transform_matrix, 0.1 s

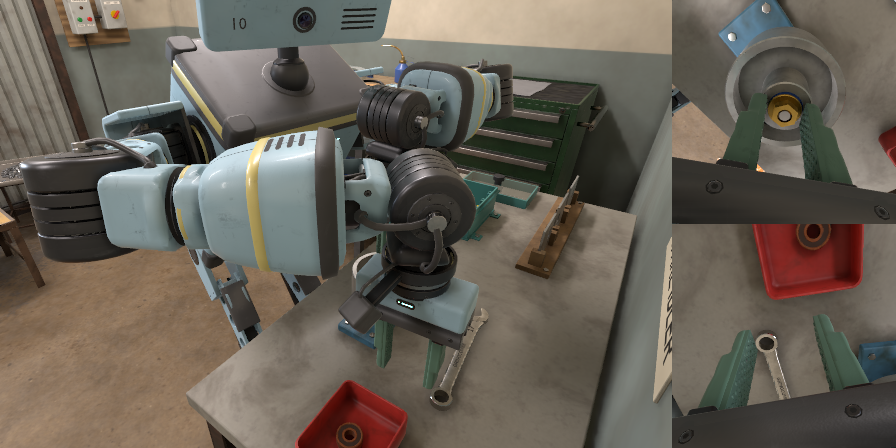R 591 -190 961, 1 0 -100, -96 -29 0, 45. L 444 -65 981, 0 0 -100, 78 -62 0, 27. Base. Camera 769 -451 1323, -65 57 -50, 67 74 -1
right matrix: 0.285 -0.958 0.005 0.591 -0.958 -0.285 -0.002 -0.190 0.004 -0.005 -1.000 0.961; gripper: 0.045
left matrix: 0.622 0.783 -0.002 0.444 0.783 -0.622 0.003 -0.065 0.002 -0.004 -1.000 0.981; gripper: 0.027
base: 0.000 0.000 0.000

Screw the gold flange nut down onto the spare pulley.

right matrix: 0.285 -0.958 0.005 0.591 -0.958 -0.285 -0.002 -0.190 0.004 -0.004 -1.000 0.961
left matrix: 0.173 0.985 -0.003 0.444 0.985 -0.173 0.002 -0.065 0.002 -0.004 -1.000 0.982
